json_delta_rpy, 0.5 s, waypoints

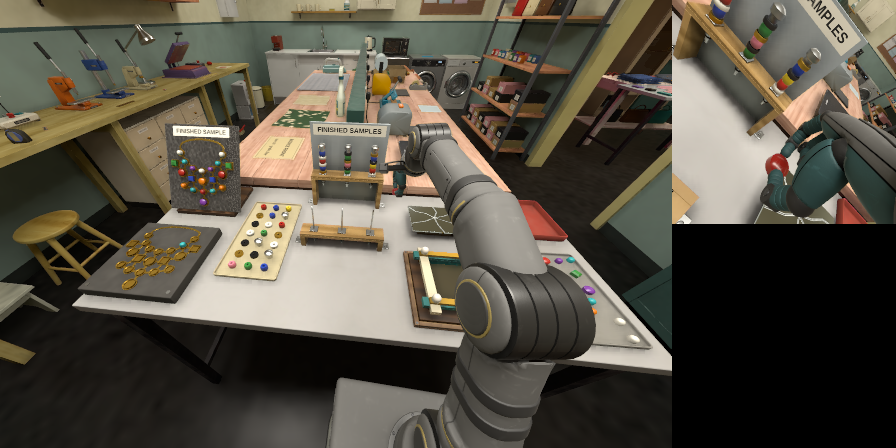R 584 75 167, 0 1 -100, 100 8 0, 10, tips 15 23 91, 16 53 92, 5 38 53. Base. Head 8 42. Camera 40 170 528, 73 10 -68, 14 -99 0

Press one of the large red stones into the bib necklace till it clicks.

{"arm": {"position": {"x": -0.6, "y": 0.5, "z": 0.5}, "rotation": {"roll": 0.0, "pitch": -0.1, "yaw": 0.0}, "grip": 0.00, "thumb": {"thumb_x": 0.8, "thumb_y": 9.1, "thumb_z": -4.2}, "index": {"index_x": 1.2, "index_y": -8.9, "index_z": -4.2}, "middle": {"middle_x": 0.0, "middle_y": -0.5, "middle_z": 0.6}}, "base": {"forward": 2.0, "left": 155.5, "turn_left": 13.0}}
